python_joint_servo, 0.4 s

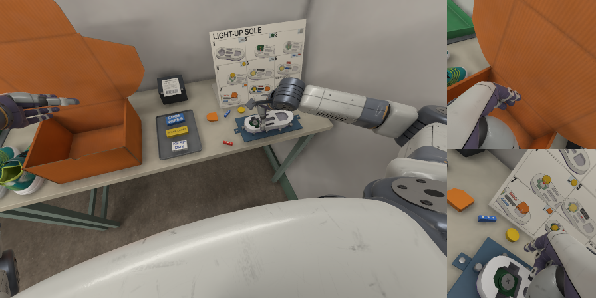R joints 51 66 -65 120 40 -66 59, 517 -275 65, 0 0 -100, 100 0 0, 71, tips 15 -12 123, 15 105 124, 6 43 74, -10 40 66, -22 39 60. L joints 23 44 3 126 41 -89 102, 559 307 260, 56 -62 -55, -59 -76 26, 96, tips 15 12 123, 21 -106 124, 4 -106 125, -13 -107 122, -28 -104 102. Torso joints 669. Base. Camera 115 -19 565, 50 -14 -86, -27 -96 0
right.servo_j([0.888, 1.146, -1.132, 2.094, 0.707, -1.151, 1.023])
right.gripper.move(0.071)
right.move_thumb(0.015, -0.012, 0.123)
right.move_index(0.015, 0.105, 0.124)
right.move_middle(0.006, 0.043, 0.074)
right.move_ring(-0.010, 0.040, 0.066)
right.move_little(-0.022, 0.039, 0.060)
left.servo_j([0.406, 0.765, 0.049, 2.203, 0.708, -1.545, 1.778])
left.gripper.move(0.096)
left.move_thumb(0.015, 0.012, 0.123)
left.move_index(0.021, -0.106, 0.124)
left.move_middle(0.004, -0.106, 0.125)
left.move_ring(-0.013, -0.107, 0.122)
left.move_little(-0.028, -0.104, 0.102)
torso.move(0.669)
base.move(0.000, 0.000, 0.000)

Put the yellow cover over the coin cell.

right.servo_j([0.894, 1.066, -1.111, 2.036, 0.655, -1.241, 1.169])
right.gripper.move(0.046)
right.move_thumb(0.015, 0.007, 0.124)
right.move_index(0.015, 0.090, 0.125)
right.move_little(-0.022, 0.040, 0.059)
left.servo_j([0.406, 0.764, 0.048, 2.201, 0.708, -1.544, 1.777])
